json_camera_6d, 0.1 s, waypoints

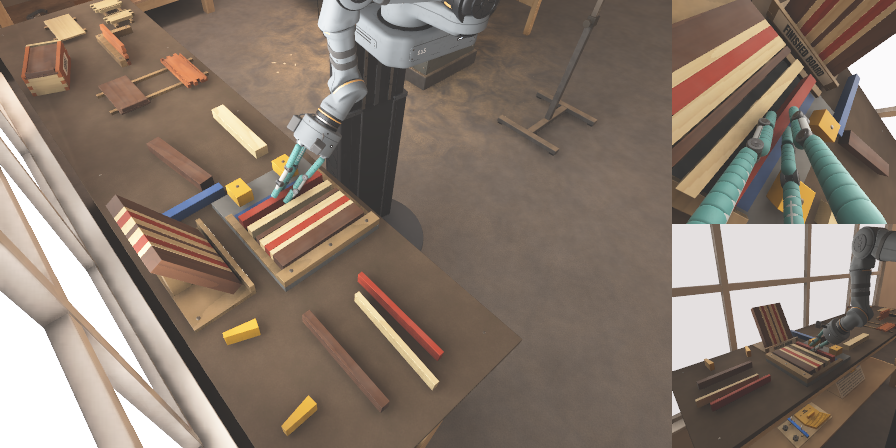R -134 -74 1096, -54 80 27, -55 -9 -83, 25. Base. Camera 863, 0 -62 -78
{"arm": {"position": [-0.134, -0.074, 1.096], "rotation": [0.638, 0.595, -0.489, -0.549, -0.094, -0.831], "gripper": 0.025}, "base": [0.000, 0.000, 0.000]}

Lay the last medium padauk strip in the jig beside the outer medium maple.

{"arm": {"position": [-0.133, -0.073, 1.098], "rotation": [0.637, 0.595, -0.490, -0.549, -0.096, -0.830], "gripper": 0.035}, "base": [0.000, 0.000, 0.000]}
